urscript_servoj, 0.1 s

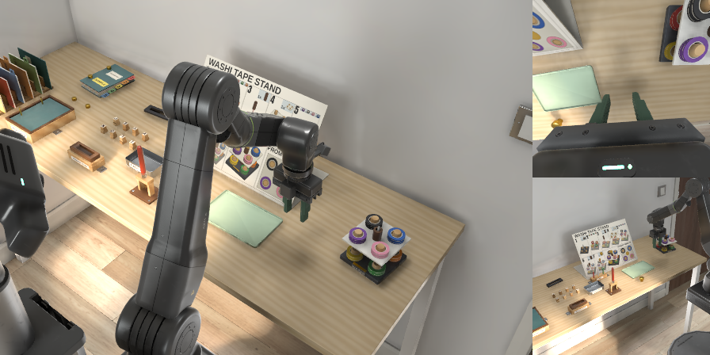R joints -11 34 90 -1 56 15, 534 26 126, 0 -1 -100, -5 -100 1, 40. Torso joints 426. Base. Camera -324 -536 1126, 60 46 -66, 61 -79 1
servoj([-0.1983, 0.5888, 1.5739, -0.0122, 0.9792, 0.2581])
rq_move(163)
set_torso([0.426])
set_base([0.000, 0.000, 0.0000])

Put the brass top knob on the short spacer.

servoj([-0.3225, 0.5623, 1.6420, 0.0014, 0.9345, 0.3572])
set_base([0.000, 0.000, 0.0001])
